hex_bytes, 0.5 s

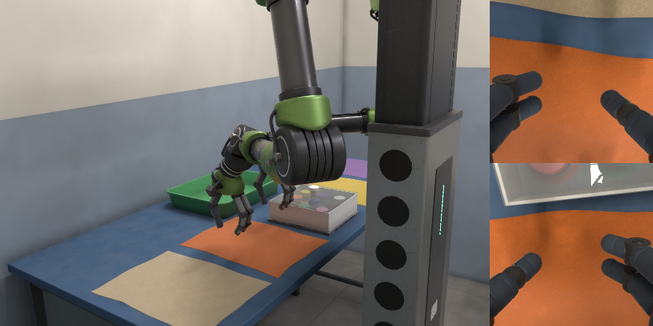R 70 465 1308, 1 100 0, 80 -1 -59, 50, tips 0 -34 146, 12 33 147, -12 33 147. L -54 468 1147, 0 100 0, -80 1 59, 49, tips 0 34 145, 12 -33 147, -12 -32 146. Base. Camera 555, -1 26 97, 100 3 0

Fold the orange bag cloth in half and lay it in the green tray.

7F780EA9780080080099A8008008008008008008008008007F2808A718288087FE9B0800800800800800800800800800800800800
